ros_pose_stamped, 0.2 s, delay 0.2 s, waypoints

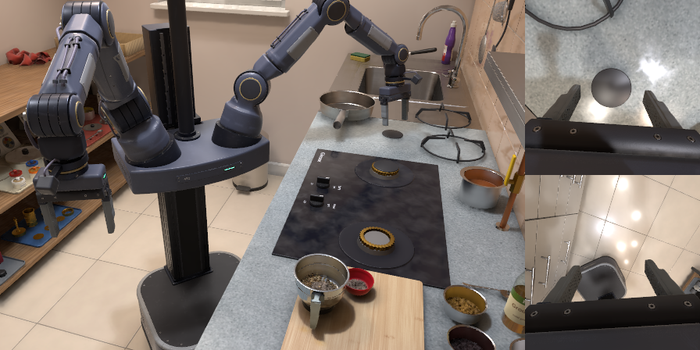R 534 -398 161, 0 0 -100, -35 -93 0, 90. L 227 685 62, 21 2 -98, 8 -100 0, 89. Base. Camera 1273 -422 652, -76 42 -49, 48 88 1
right_pose: {position: {x: 0.5338, y: -0.3976, z: 0.1613}, orientation: {x: -0.984, y: 0.180, z: 0.000, w: 0.000}}
right_gripper: {position: 0.0899}
left_pose: {position: {x: 0.2269, y: 0.6849, z: 0.0622}, orientation: {x: -0.994, y: -0.042, z: -0.105, w: 0.004}}
left_gripper: {position: 0.0885}
base: {forward: 0.0000, left: 0.0000, turn_left: 0.000}

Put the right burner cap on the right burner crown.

right_pose: {position: {x: 0.5339, y: -0.3976, z: 0.1612}, orientation: {x: -0.984, y: 0.179, z: 0.000, w: 0.001}}
left_pose: {position: {x: 0.2275, y: 0.6850, z: 0.0423}, orientation: {x: -0.994, y: -0.042, z: -0.105, w: 0.004}}
base: {forward: -0.0001, left: 0.0001, turn_left: -0.001}
